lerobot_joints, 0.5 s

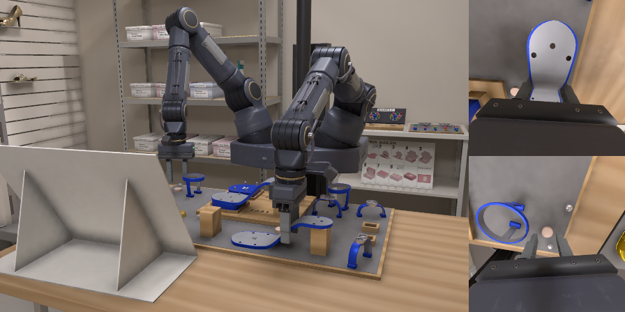R joints 16 33 -4 118 -39 27 -2, 377 -308 830, 0 0 -100, 30 -95 0, 37. L joints -10 74 -20 46 -1 63 95, 660 155 823, 0 0 -100, 100 0 0, 52. Torso joints 530. Base. Camera 1524 409 1199, -89 -40 -22, -40 91 -2
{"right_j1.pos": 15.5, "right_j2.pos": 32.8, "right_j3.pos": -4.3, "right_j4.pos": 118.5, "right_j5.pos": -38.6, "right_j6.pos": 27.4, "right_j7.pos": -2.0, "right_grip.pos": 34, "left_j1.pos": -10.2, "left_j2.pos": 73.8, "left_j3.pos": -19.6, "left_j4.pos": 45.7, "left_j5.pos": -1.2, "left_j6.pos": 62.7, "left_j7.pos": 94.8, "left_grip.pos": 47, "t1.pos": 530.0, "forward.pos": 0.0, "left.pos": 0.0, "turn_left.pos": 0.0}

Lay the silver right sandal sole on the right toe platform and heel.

{"right_j1.pos": 15.5, "right_j2.pos": 32.8, "right_j3.pos": -4.3, "right_j4.pos": 118.5, "right_j5.pos": -38.6, "right_j6.pos": 27.4, "right_j7.pos": -2.0, "right_grip.pos": 34, "left_j1.pos": -14.8, "left_j2.pos": 65.5, "left_j3.pos": -20.4, "left_j4.pos": 55.8, "left_j5.pos": -1.6, "left_j6.pos": 61.9, "left_j7.pos": 96.5, "left_grip.pos": 38, "t1.pos": 530.1, "forward.pos": 0.1, "left.pos": -0.2, "turn_left.pos": 0.0}
